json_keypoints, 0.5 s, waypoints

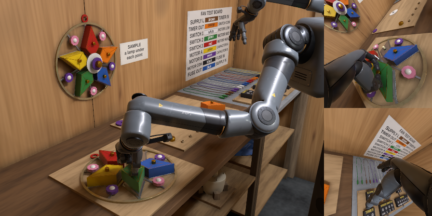R 604 54 343, 0 0 -100, 100 0 0, 96, tips 17 -13 122, 29 106 123, 6 107 125, -18 107 121. L 26 734 67, 4 0 -100, -100 -7 -4, 2, tips 17 -32 107, 25 -56 109, 6 -45 63, -14 -43 56. Base. Camera -774 894 586, 89 -28 -36, -30 -95 0
{"right": {"points": [604.4, 53.7, 463.1, 546.4, 53.6, 343.1, 662.4, 53.7, 343.1], "thumb": [16.8, -12.7, 121.9], "index": [29.1, 106.0, 123.5], "middle": [5.6, 107.0, 124.6], "ring": [-18.0, 106.8, 121.1]}, "left": {"points": [21.4, 734.0, 187.2, 15.3, 733.6, 66.8, 37.1, 735.1, 67.7], "thumb": [16.7, -32.1, 107.4], "index": [24.8, -56.2, 108.6], "middle": [5.6, -44.8, 63.2], "ring": [-13.6, -42.9, 56.0]}, "base": [0.0, 0.0, 0.000]}

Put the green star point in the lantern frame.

{"right": {"points": [604.5, 53.5, 463.0, 546.5, 53.5, 343.0, 662.5, 53.5, 343.0]}, "left": {"points": [22.6, 733.5, 167.2, 17.4, 733.2, 46.9, 37.3, 734.8, 47.7], "thumb": [16.7, -33.1, 107.4], "index": [24.8, -55.2, 108.5], "middle": [5.6, -44.8, 63.1], "ring": [-13.5, -43.0, 56.0]}, "base": [0.0, 0.1, 0.000]}
